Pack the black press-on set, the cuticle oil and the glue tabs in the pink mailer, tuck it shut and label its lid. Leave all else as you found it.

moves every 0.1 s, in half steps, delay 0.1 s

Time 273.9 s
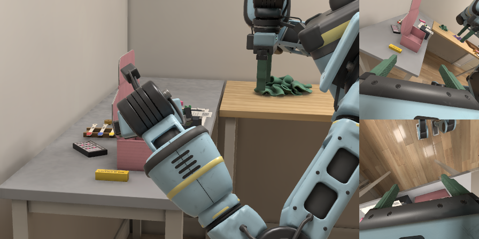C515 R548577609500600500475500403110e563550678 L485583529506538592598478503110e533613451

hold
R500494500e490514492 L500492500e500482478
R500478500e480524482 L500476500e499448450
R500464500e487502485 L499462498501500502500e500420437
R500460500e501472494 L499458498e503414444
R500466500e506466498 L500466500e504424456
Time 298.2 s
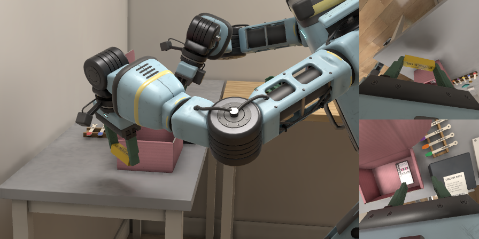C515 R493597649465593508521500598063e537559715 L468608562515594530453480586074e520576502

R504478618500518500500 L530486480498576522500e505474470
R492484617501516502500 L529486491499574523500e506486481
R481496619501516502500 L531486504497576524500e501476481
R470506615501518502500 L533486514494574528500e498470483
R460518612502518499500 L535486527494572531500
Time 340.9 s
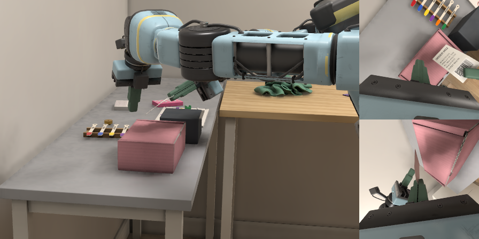C515 R489587619424544453554583490000e593554688 L467594616487593535593500536000e509545528

R483496475501498494500 L497502524
hold
R500500500500500500500
hold
hold
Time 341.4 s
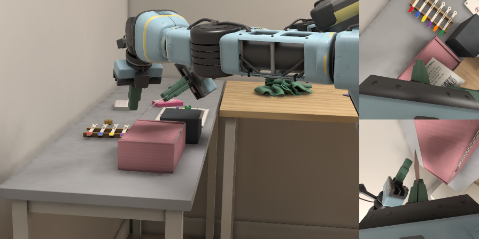C515 R487587616426546452557582491000e589554687 L466595619486593535593500536000e512545533

hold
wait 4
R501526497 L511516502
R504552495 L519532504500498500500
R505562494 L519538504
R505556494 L517536503
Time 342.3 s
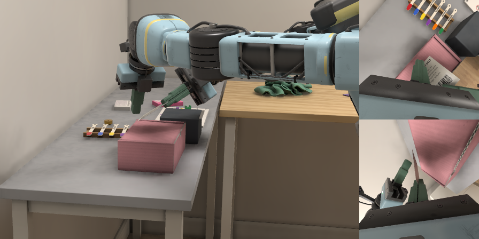C515 R488594616426546452557582491000e589558686 L469599619486593535593500537000e511548531

R508548494 L514530503
R508534497 L508522502
R506518498 L504520499
R503506501 L502520499
L500518500
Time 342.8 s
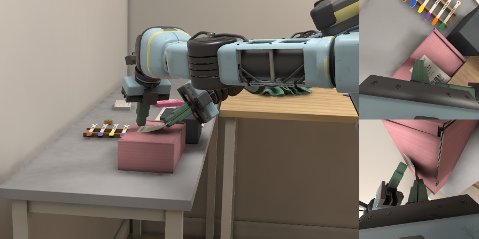C515 R489603615425546452556582491000e590563685 L472606620486593535593500537000e511551530

L500518500
R500500500499498498500
L500514500
hold
hold
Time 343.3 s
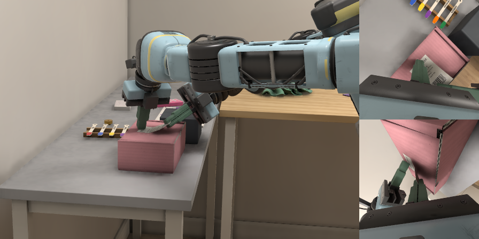C515 R489604615426547452557582492000e590562685 L472607619486592535593500537000e511552530

R499500498498500501512
hold
hold
hold
hold
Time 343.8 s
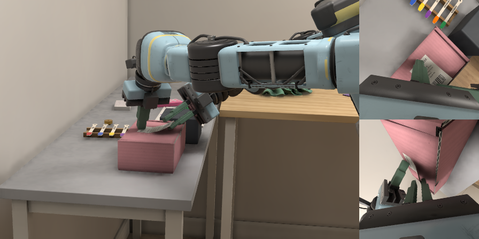C515 R490603614426546451557582491012e590562685 L472607619486592535593500537000e511552530

hold
R507496507
R521486517
R532484526501500497500
R537492530499500491500
R538504535498500482500
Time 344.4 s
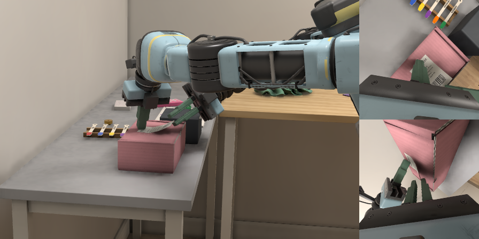C515 R494601617426547451557582491012e594559687 L472607619486592535593500537000e511552530

R535512537499500477500
R524518528498500479500
R510524510497500485500
R494524499499500491500
R486522490
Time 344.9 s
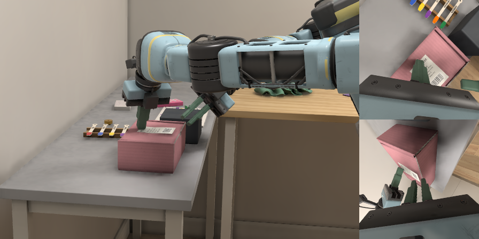C515 R502604624434557450570571489012e600552689 L472607620486592535593500537000e511552530

R486516490
R492508496
hold
hold
L516514499
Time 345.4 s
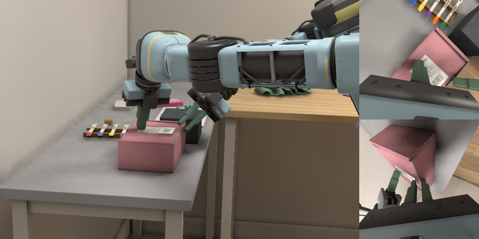C515 R500607623435558450571570489013e597554689 L472607620486592535593500537000e511552530

L531512496
L544512494
L547512495
R496500501498500501500 L547510495
L548510496
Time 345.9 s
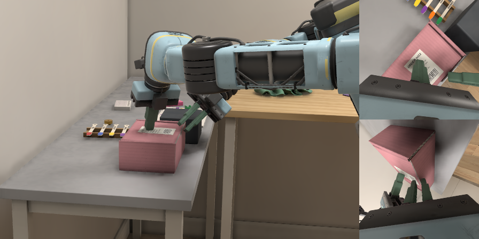C515 R500608623436558450571570489013e597554689 L479607618484592535593501537000e508552524

L544510497
L538510496
L525508498
L513508498
hold
